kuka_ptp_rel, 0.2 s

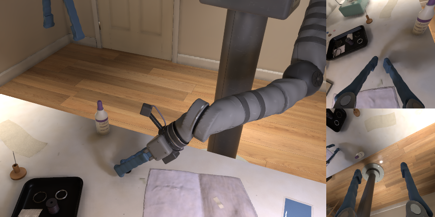R joints 90 54 -78 91 135 -127 88, 560 -344 288, 0 0 -100, -10 -100 0, 124. L joints 40 8 -38 63 -139 61 -83, 691 -37 27, 39 -64 -66, -92 -19 -35, 18. Camera 1079 330 607, -68 -43 -59, -55 84 1

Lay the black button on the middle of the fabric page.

L: PTP_REL {A1 -4.11, A2 1.36, A3 0.16, A4 7.68, A5 -4.18, A6 1.42, A7 4.18}
L: GRIP(18.6)
